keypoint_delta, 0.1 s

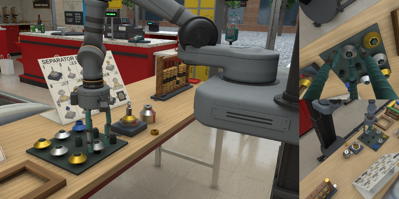R -169 420 809, 1 100 0, -32 0 -95, 53. Base. Camera 1263, 1 31 95, 100 -2 0

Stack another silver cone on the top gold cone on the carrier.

R501472502497499494501499505 B500500500
